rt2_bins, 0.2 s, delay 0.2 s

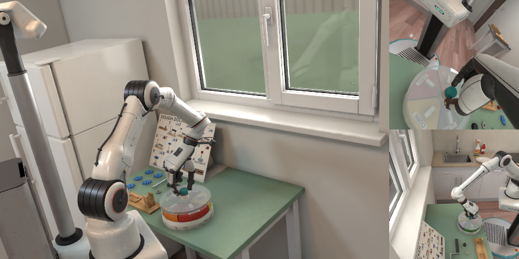R 430 340 132, 0 2 -100, -100 -9 0, 20, tips 21 37 177, 22 96 178, 9 63 103, -14 59 90, -30 55 83. Base. Camera -69 -1045 957, 37 86 -36, 88 -44 -15

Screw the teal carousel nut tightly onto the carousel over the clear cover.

0 128 128 128 128 127 202 218 128 128 128 128 128 128 128 128 129 128 127 128 128 128 128 128 128 128
